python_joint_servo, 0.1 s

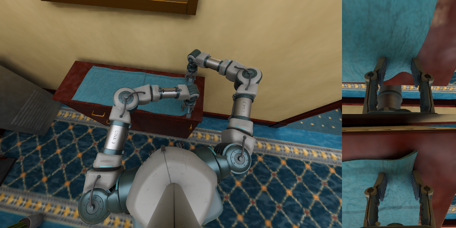R joints 104 41 -114 75 -79 74 -125, 595 -311 859, 0 -1 -100, -41 -91 1, 42. L joints 103 -18 -107 78 102 -72 68, 370 -213 858, 0 -1 -100, -41 -91 1, 43. Torso joints 300. Base. Head -16 68. Camera 90 -19 1579, 36 -10 -93, -28 -96 0
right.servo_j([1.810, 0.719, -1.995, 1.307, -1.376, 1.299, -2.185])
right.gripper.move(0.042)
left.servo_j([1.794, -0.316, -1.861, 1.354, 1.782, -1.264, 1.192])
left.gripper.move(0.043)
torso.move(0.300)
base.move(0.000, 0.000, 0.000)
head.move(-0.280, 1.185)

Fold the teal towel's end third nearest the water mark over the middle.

right.servo_j([1.803, 0.715, -1.994, 1.294, -1.370, 1.301, -2.196])
right.gripper.move(0.041)
left.servo_j([1.785, -0.326, -1.867, 1.336, 1.786, -1.270, 1.183])
left.gripper.move(0.041)
